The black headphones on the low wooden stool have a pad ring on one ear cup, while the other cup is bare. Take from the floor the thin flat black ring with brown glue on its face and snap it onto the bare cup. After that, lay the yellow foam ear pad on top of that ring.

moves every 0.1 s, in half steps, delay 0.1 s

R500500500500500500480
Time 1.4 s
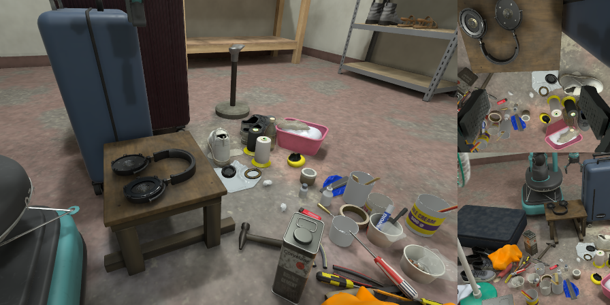C532 R450508399500600500460500592096e396415327

R504504502500496500500
R508512505500490500500
R515524509500480500500
R523536514499472498500
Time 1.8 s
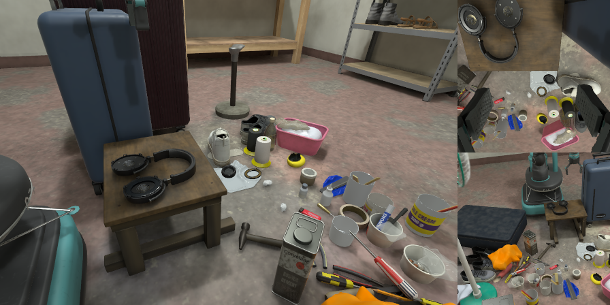C532 R452511400500600500453500588076e398416329

R530542517497466499500
R531546518497462499500
R532548520499460498500
R532548520499460498500
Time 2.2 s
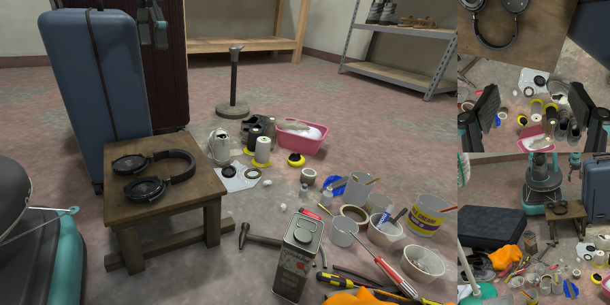C532 R458521404501600498431502572076e405420337

R533546519501462497500
R532548517501462497500
R532548520501462497500
R532548520499460498500
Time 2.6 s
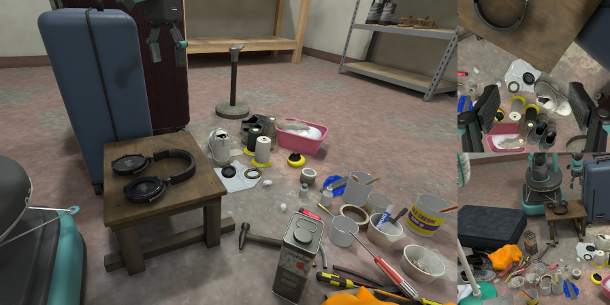C532 R465531408502600498413503550076e411425344

R531546518499460498500
R531546518501462497500
R532546520501462497500
R532546520500460496500
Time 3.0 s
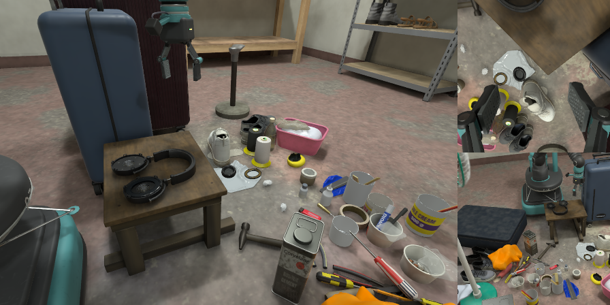C532 R472541412504600499403504523076e418431350

R532546520500460496500
R531546518501462497500
R531546518501462497500
R531546518500462496500
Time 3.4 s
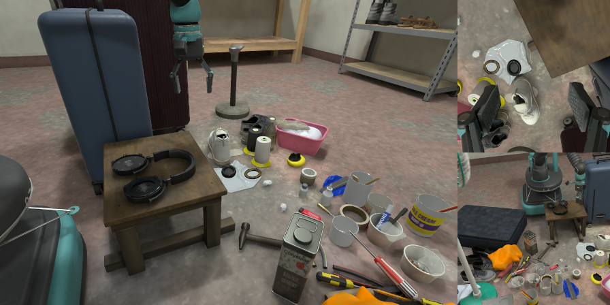C532 R479551416506600500400506494076e424437356

R532546520501462494500
R532546517501460494500
R532546517500460496500
R531546518498462494500
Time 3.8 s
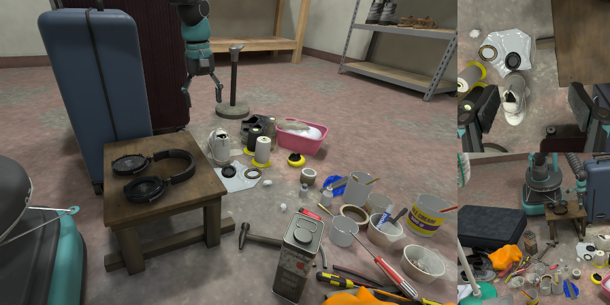C532 R485561420509600502407509465076e429445361

R530546521500462493500
R530546521500462493500
R531546518498462494500
R531544518500462493500
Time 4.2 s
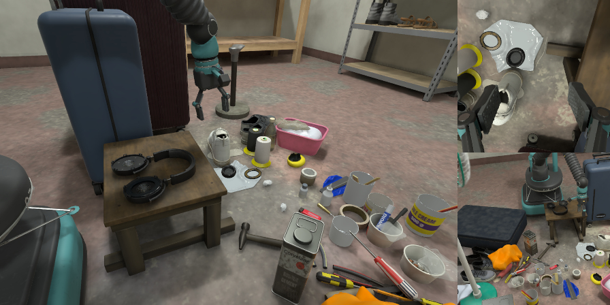C532 R492571424513599504421512440076e434453366

R531544518500460493500
R531546518500460493500
R531546518499462491500
R531544518499462491500
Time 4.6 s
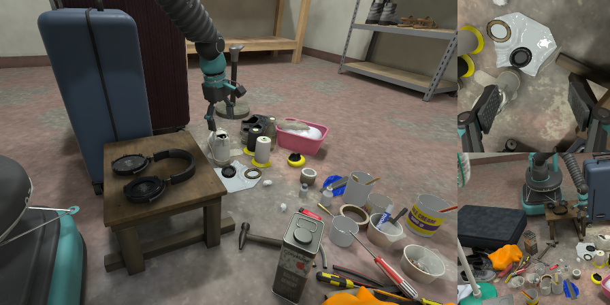C532 R498581428516598507442515420076e439462369

R531544518499462491500
R531546518499462491500
R531546518498462489500
R532544520498464489500
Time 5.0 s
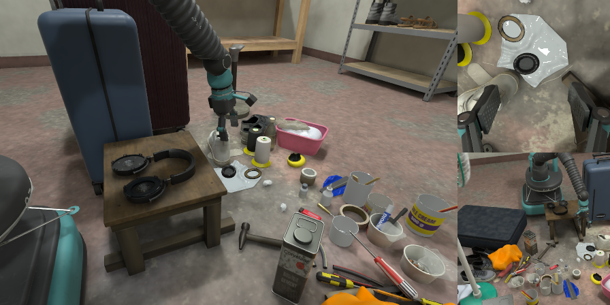C532 R505591432520597511468517407076e443471372

R532544520498464489500
R531544518499462487500
R531544518499462487500
R531544518499464487500
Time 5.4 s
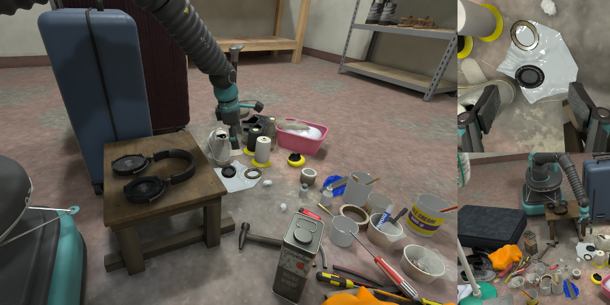C532 R512600437524596515496516401076e447482374

R531546518496464486500
R529544519496464486500
R529544519498464485500
R531544518498464485500
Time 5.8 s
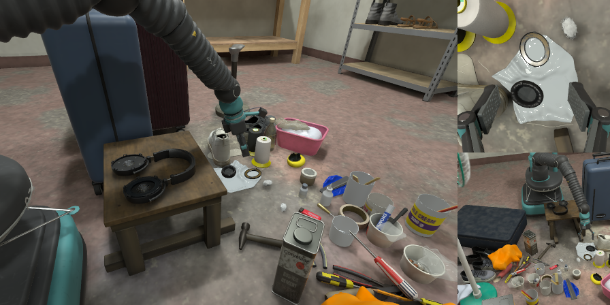C532 R518610441529594519524513404076e450493376

R531544518496464483500
R531542518498464482500
R528540518496466483500
R527538516496470483500
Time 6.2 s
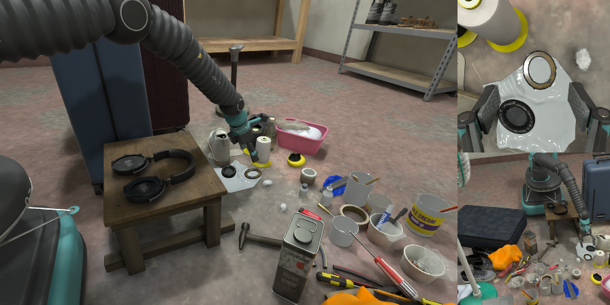C532 R525619445534591525549505413076e452506377

R520530513498476485500
R515522509499484491500
R508512505500492496500
R503504501501496497500
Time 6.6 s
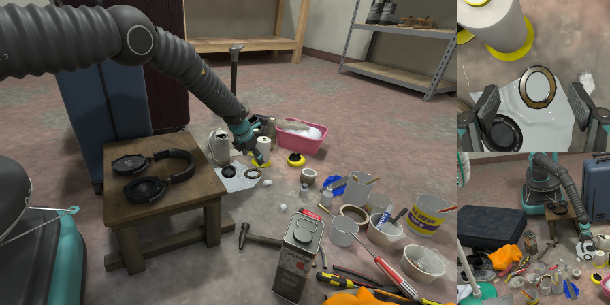C532 R528624447537589528560500420076e452513376

hold
hold
R500502500
R503512501500502500500
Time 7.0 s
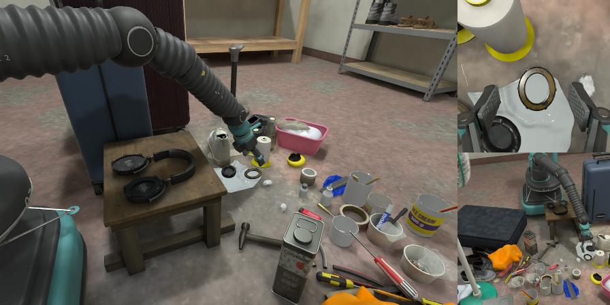C532 R528624447537588529561500421076e452513376

R504526500500506500500
R506540498500508500500
R506546498500506500500
R504544500500504500500
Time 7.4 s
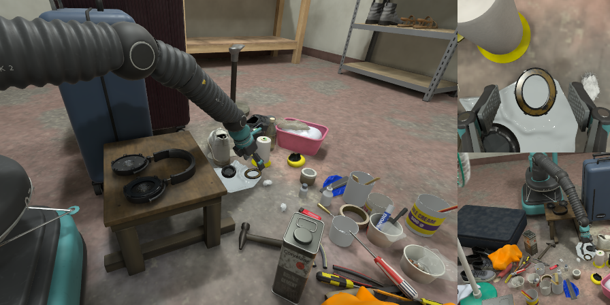C532 R529632446538588527557500418076e452522376

R504534500
R503526501500502500500
R500522500
R500514500
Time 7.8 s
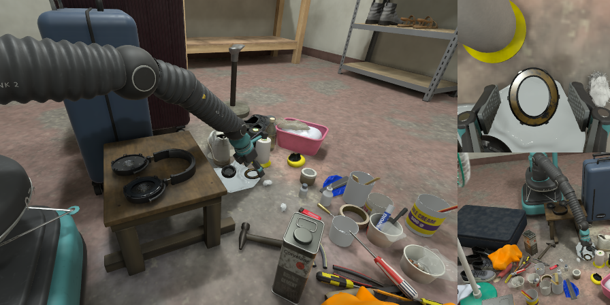C532 R530638446538589526556500417076e452530376

hold
hold
R500498500502500499476
hold
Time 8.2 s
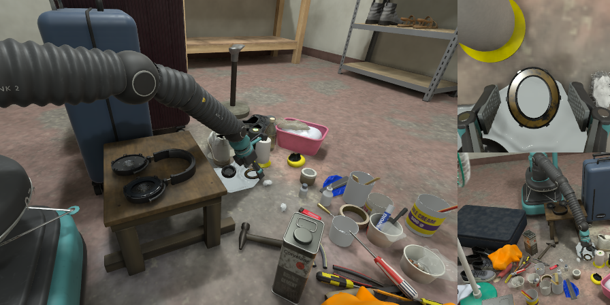C532 R530639446539588526556500417076e452531376

hold
hold
hold
hold
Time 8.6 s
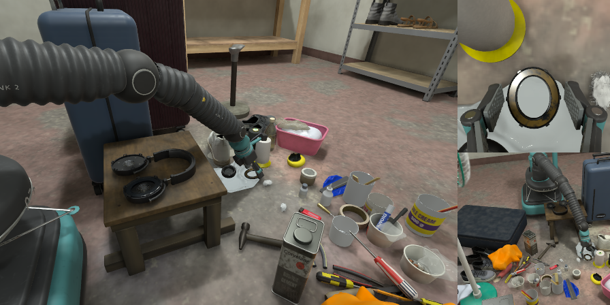C532 R530639446539588527556500417063e452531376

hold
hold
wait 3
R500482500
R500462500
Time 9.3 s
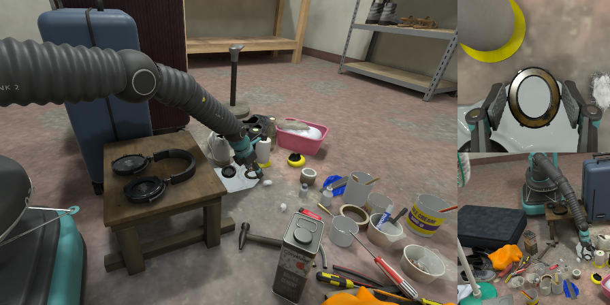C532 R530638446539588527556500417062e452529376

R501446502501506502500
R500444500503512505500
R500440500505520508500
R500436500509526511500
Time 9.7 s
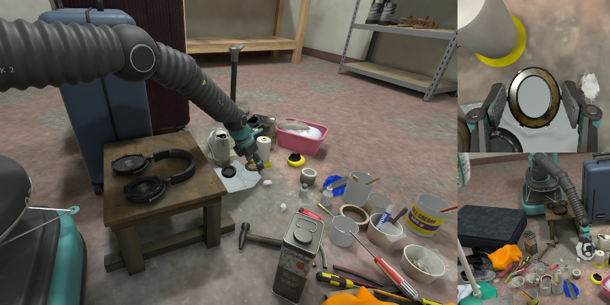C532 R530626446539589526549504413062e452517377

R498434501510530512500
R499434498510534512500
R499434498510534512500
R496434498510534512500
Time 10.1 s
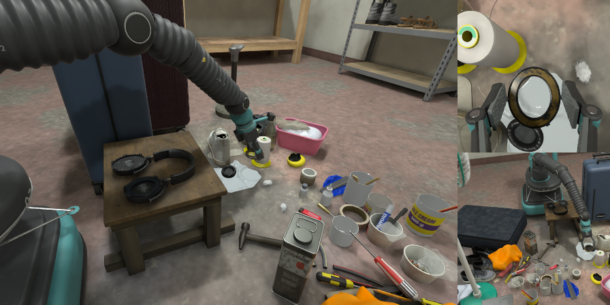C532 R529612446537590524526515405062e452505376

R492434495510534512500
R486434490509534513500
R478432483507534515500
R471436481507534515500
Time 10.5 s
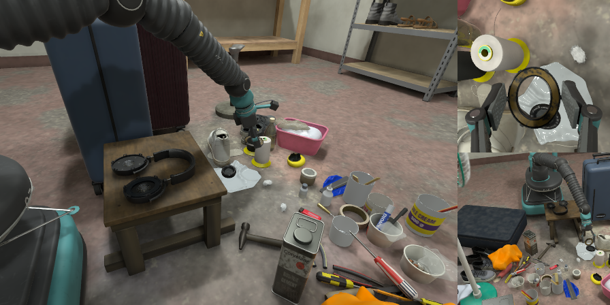C532 R527598444534592521500523403062e450491375

R471446481507536515500
R473456479505536516500
R473460479505534516500
R473460479505534516500
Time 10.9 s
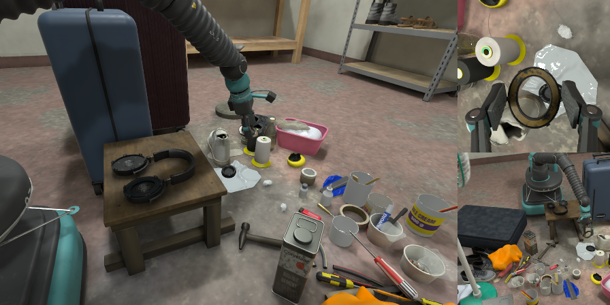C532 R521587440529594518472526408062e447479372

R469462477502536515500
R465462475502536515500
R462462474502534515500
R461462473502534515500
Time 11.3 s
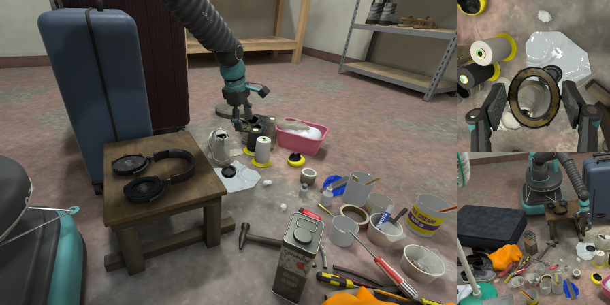C532 R513579435523596514447524419062e444469370

R459462469501536513500
R458462468501536513500
R456462469500536514500
R455464467499536513500
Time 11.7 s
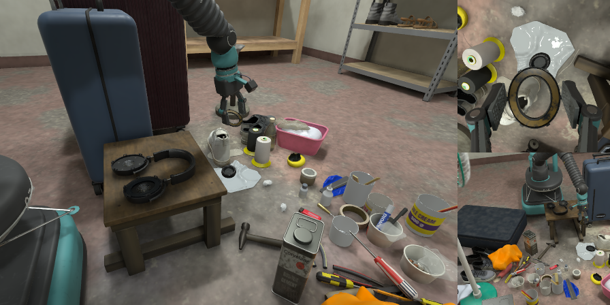C532 R504571428517598510425519437062e440458366

R454466465499536513500
R454468465499536513500
R454470465497536514500
R454474465496536512500
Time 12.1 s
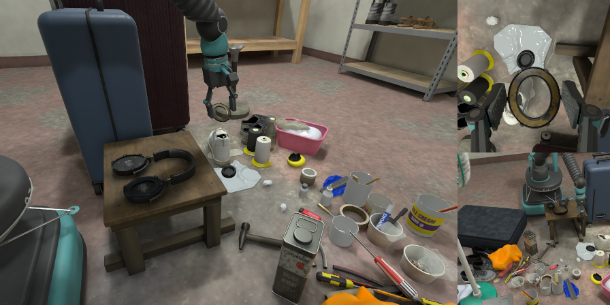C532 R494564421510599505410512459062e435449361

R453476464496536512500
R453478464496536512500
R453480464493536512500
R453484464493536512500
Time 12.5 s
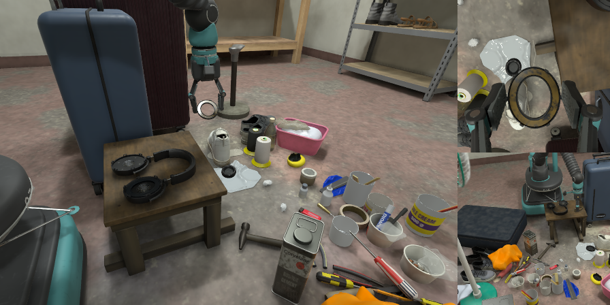C532 R484560413503600500401503484062e430442357

R452486462493536512500
R454488461493534512500
R454490461490534511500
R452492462489536512500
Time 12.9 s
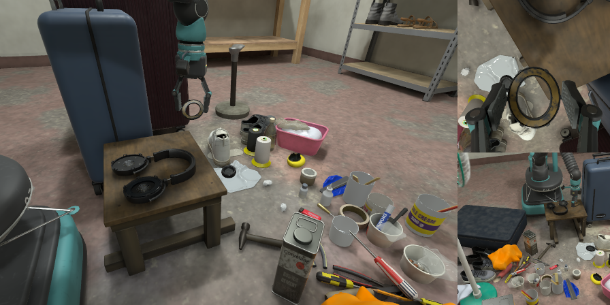C532 R474557405495600495401495511062e426437354

R451496460488536510500
R453496459488534510500
R453500459488534510500
R454502461485534510500
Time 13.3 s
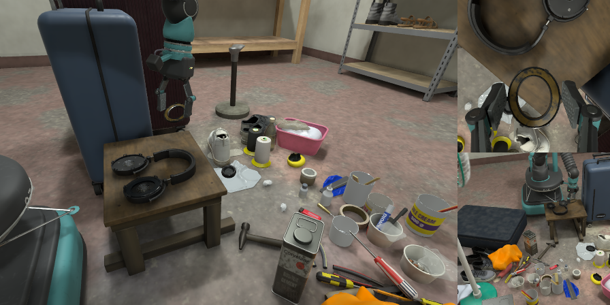C532 R464557396486598489407490537062e424434351

R453504459483534511500
R454504458483534511500
R454504458484532508500
R453506459482532509500
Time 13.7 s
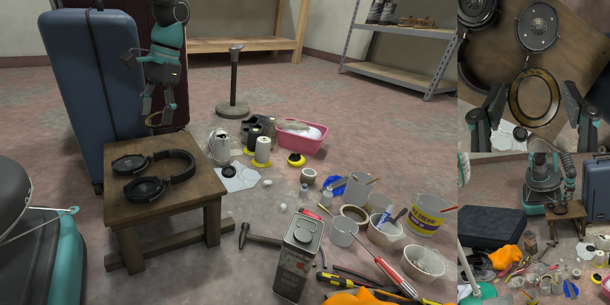C532 R454558387476595483420491559062e422432349

R454506461479532508500
R455506460479532508500
R457504463481528507500
R463504469483524506500
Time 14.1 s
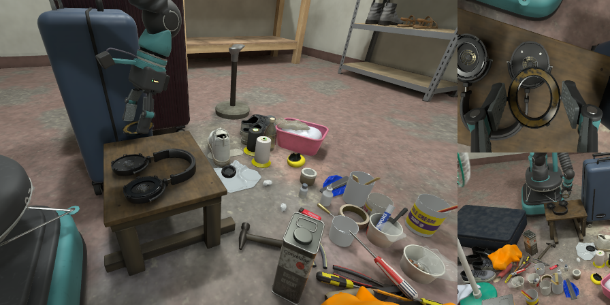C532 R444559379466591476436496577062e422432348

R473504477488518503500
R482502483492512503500
R492500491497506502500
hold
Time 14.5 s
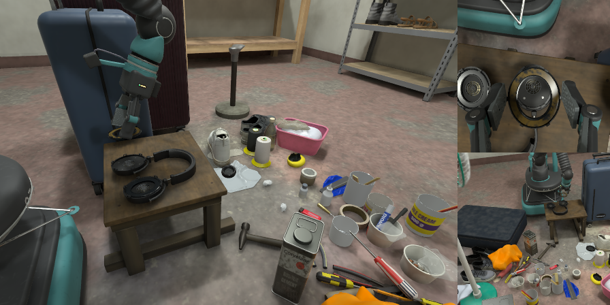C532 R440559375461588474444500583062e422431348

hold
hold
R500516500
R499532498
R497550495500498500500
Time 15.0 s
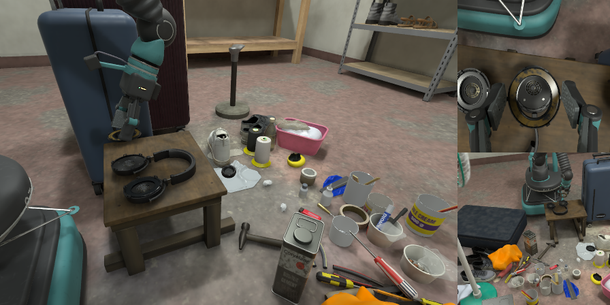C532 R440563375461588473444500583062e423433350

R497556495
R498554497500498500500
R499542498
R499534498
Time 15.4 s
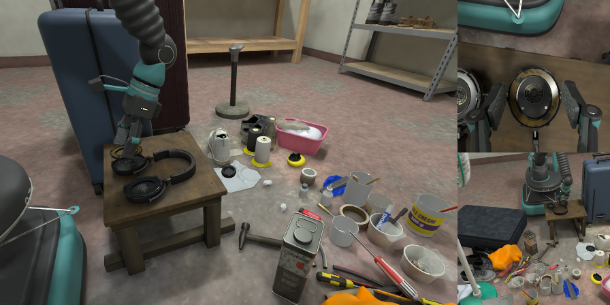C532 R440574374461588473443500582062e428439355

R499526498
R500516500
hold
hold
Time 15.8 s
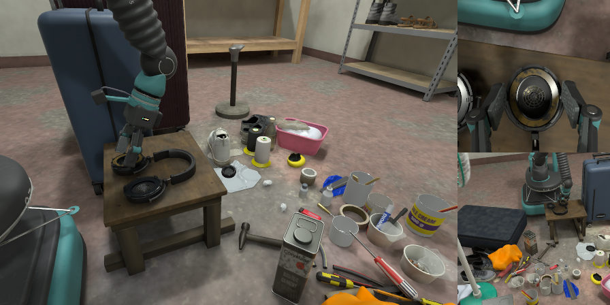C532 R440577374461588473443500582062e430442356

hold
R502500499
hold
R502502499
R500504500500500500510
hold
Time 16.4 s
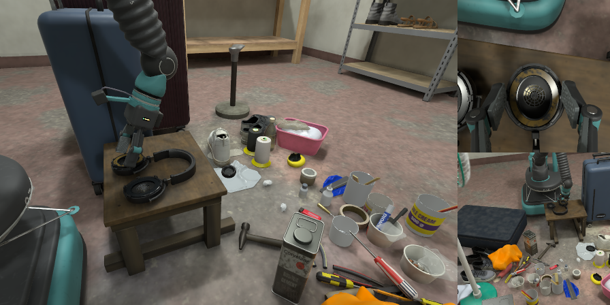C532 R440578374461588473443500582062e430442357

hold
hold
hold
hold
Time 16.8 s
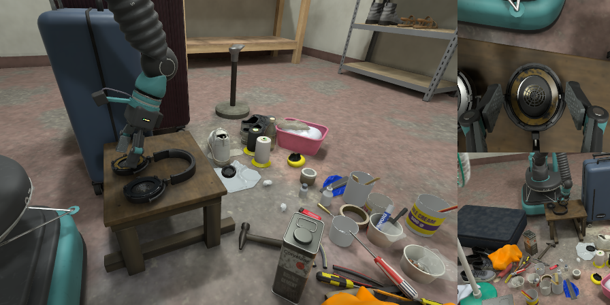C532 R440578374461588473443500582073e430442357

R499498498
R500490500
R500482500
R500484500
